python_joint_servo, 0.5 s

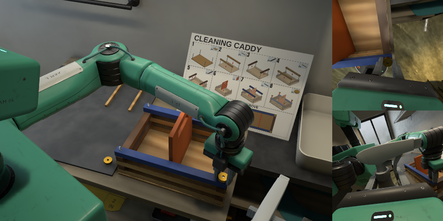R joints 72 106 -77 127 2 76 -87, 310 -321 313, -12 99 -1, 98 12 -17, 51. L joints 93 -5 -91 84 -87 89 -89, 494 -175 129, 0 0 -100, 4 -100 0, 27. Torso joints 566. Base. Camera 25 -391 818, 56 49 -67, 65 -76 -2
right.servo_j([1.254, 1.855, -1.347, 2.218, 0.041, 1.319, -1.524])
right.gripper.move(0.051)
left.servo_j([1.620, -0.084, -1.591, 1.474, -1.523, 1.551, -1.545])
left.gripper.move(0.027)
torso.move(0.566)
base.move(0.000, 0.000, 0.000)

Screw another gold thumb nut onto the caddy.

right.servo_j([1.254, 1.855, -1.345, 2.218, 0.042, 1.319, -1.520])
right.gripper.move(0.046)
left.servo_j([1.603, -0.080, -1.573, 1.467, -1.530, 1.562, -2.658])
left.gripper.move(0.000)
